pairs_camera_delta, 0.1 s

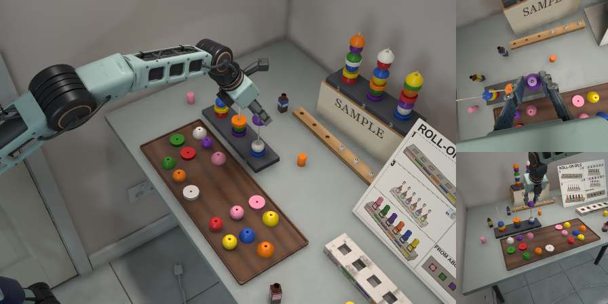R 84 -102 1319, 42 37 83, 55 62 -56, 38. Camera 1091, -1 -66 -75

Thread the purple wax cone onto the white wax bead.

position x=-1 y=+25 z=+29 rotation rx=+0.0 ry=+0.0 rz=-0.1 grip=-2
